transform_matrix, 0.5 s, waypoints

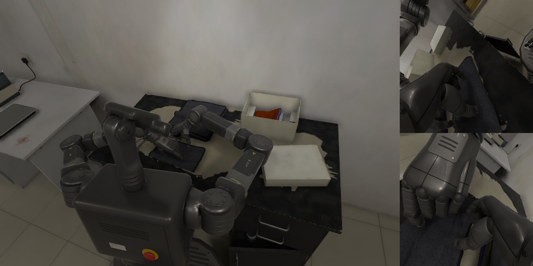R 509 50 42, -8 2 -100, 15 99 1, 46, tips 15 5 124, 15 89 126, 6 43 75, -10 40 67, -21 39 59. L 425 63 44, 22 -5 -97, 15 99 -2, 47, tips 15 -4 125, 15 -89 125, 6 -43 74, -10 -40 66, -22 -39 60. Base. Camera -209 -303 870, 68 23 -70, 22 -97 -10
right matrix: -0.986 0.149 -0.078 0.509 0.148 0.989 0.025 0.050 0.081 0.013 -0.997 0.042; gripper: 0.046; thumb: 0.015 0.005 0.124; index: 0.015 0.089 0.126; middle: 0.006 0.043 0.075; ring: -0.010 0.040 0.067; little: -0.021 0.039 0.059
left matrix: -0.962 0.154 0.225 0.425 0.146 0.988 -0.051 0.063 -0.230 -0.016 -0.973 0.044; gripper: 0.047; thumb: 0.015 -0.004 0.125; index: 0.015 -0.089 0.125; middle: 0.006 -0.043 0.074; ring: -0.010 -0.040 0.066; little: -0.022 -0.039 0.060
base: 0.000 0.000 0.000

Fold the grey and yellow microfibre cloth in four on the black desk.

right matrix: -0.977 0.197 -0.080 0.506 0.195 0.980 0.027 0.048 0.084 0.011 -0.996 0.015; gripper: 0.035; thumb: 0.015 0.013 0.124; index: 0.015 0.084 0.126; little: -0.022 0.039 0.059
left matrix: -0.955 0.199 0.221 0.423 0.190 0.980 -0.062 0.067 -0.229 -0.017 -0.973 0.015; gripper: 0.038; thumb: 0.015 -0.009 0.125; index: 0.015 -0.080 0.125; middle: 0.006 -0.044 0.074; ring: -0.010 -0.040 0.065; little: -0.021 -0.039 0.060
